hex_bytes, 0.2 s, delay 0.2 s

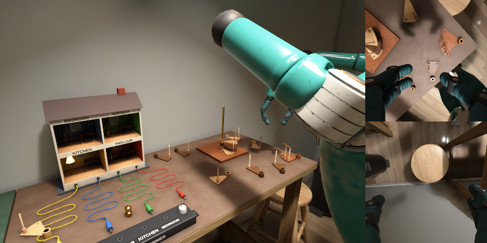R 620 225 1064, 0 100 0, -84 0 -54, 126, tips 0 -75 146, 12 74 147, -12 74 147. L 362 229 759, 0 100 0, 95 0 -30, 42, tips 0 30 145, 12 -29 147, -12 -29 147. Base. Camera 1183, -1 29 96, 100 2 0

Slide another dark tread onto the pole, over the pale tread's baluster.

80080080080080080000080080080080080080080080080064882499E7FD7F661EAA1800800800800800800800800800800800800
